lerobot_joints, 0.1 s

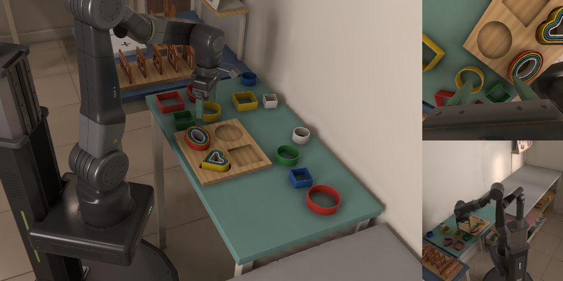R joints -62 14 99 0 68 -107, 293 292 83, 0 -1 -100, -20 -98 0, 87. Torso joints 320. Base. Camera 480 -819 877, -11 76 -64, 98 18 4
{"j1.pos": -61.6, "j2.pos": 13.8, "j3.pos": 98.6, "j4.pos": -0.3, "j5.pos": 67.6, "j6.pos": -106.6, "grip.pos": 79, "t1.pos": 320.0, "forward.pos": 0.0, "left.pos": 0.0, "turn_left.pos": 0.0}

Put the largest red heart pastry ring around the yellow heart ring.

{"j1.pos": -66.8, "j2.pos": 17.8, "j3.pos": 94.3, "j4.pos": 0.1, "j5.pos": 67.8, "j6.pos": -99.5, "grip.pos": 79, "t1.pos": 320.0, "forward.pos": 0.0, "left.pos": 0.0, "turn_left.pos": 0.0}
